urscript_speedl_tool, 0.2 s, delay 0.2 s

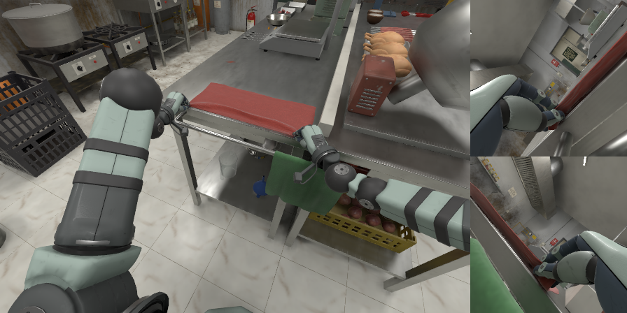R 195 425 485, -16 64 75, -14 -77 62, 0, tips 16 39 105, 19 48 107, 4 34 103, -10 39 103. L -183 425 660, 19 67 72, -18 74 -65, 0, tips 16 -36 104, 19 -45 106, 3 -36 103, -10 -38 102. Camera 1298, 0 73 69, 100 0 0

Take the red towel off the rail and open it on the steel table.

speedl(in_tool([0.000, 0.000, 0.000, 0.00, 0.00, 0.00]), a=5) # right
rq_move(217) # right
set_thumb([-0.003, -0.061, 0.007]) # right
set_index([-0.002, 0.034, -0.003]) # right
set_middle([0.005, 0.035, 0.005]) # right
set_ring([0.004, 0.013, -0.005]) # right
speedl(in_tool([0.000, 0.000, 0.000, 0.00, 0.00, 0.00]), a=5) # left
rq_move(216) # left
set_thumb([-0.002, 0.052, 0.010]) # left
set_index([0.001, -0.045, 0.005]) # left
set_middle([0.000, -0.035, 0.004]) # left
set_ring([-0.001, -0.023, 0.005]) # left
